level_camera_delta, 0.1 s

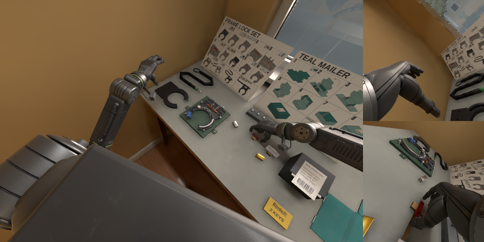R 356 566 279, 0 100 0, -55 0 84, 35, tips 12 7 105, 12 72 105, 5 36 62, -8 34 56, -18 33 51. L -96 368 484, 28 71 64, -28 70 -65, 81, tips 13 10 103, 18 -89 104, 3 -90 105, -11 -90 102, -24 -88 86. Base. Camera 1366, 0 84 54, 100 0 0

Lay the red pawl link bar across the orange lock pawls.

R500502500500500500499t500500500i500500500m500500500r500500500l500500500 L500500500t500500500 B500500500
